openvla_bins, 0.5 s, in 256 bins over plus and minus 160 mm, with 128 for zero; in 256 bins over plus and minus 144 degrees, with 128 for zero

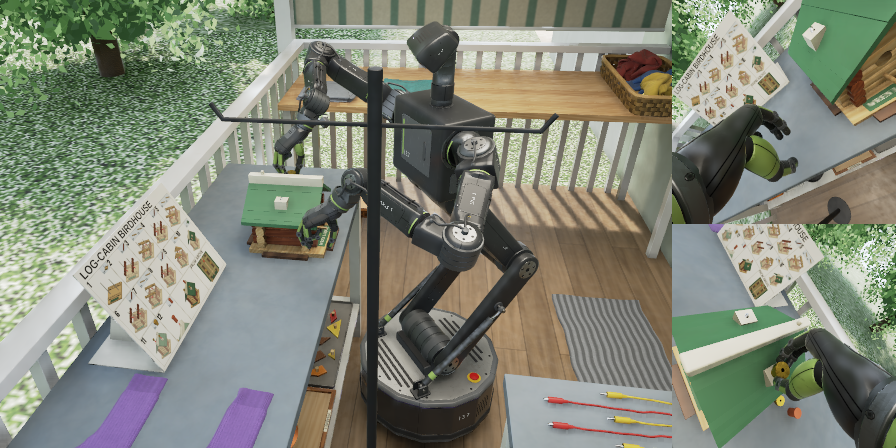R -135 -159 1675, 6 85 52, -91 26 -33, 19, tips 13 30 124, 23 64 125, 5 64 125, -10 43 56, -22 42 51. L -44 51 1460, 2 87 50, 99 7 -16, 37, tips 15 -21 124, 24 -73 125, 7 -73 125, -10 -40 66, -21 -39 60. Base. Camera 942, -3 -85 -53

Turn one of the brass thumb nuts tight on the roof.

127 128 128 131 174 157 11 128 128 128 128 128 128 128 128 128 128 128 128 128 128 128 129 128 127 128 128 128 98 128 128 128 128 128 128 128 128 128 128 128 128 128 128 128 128 128 128
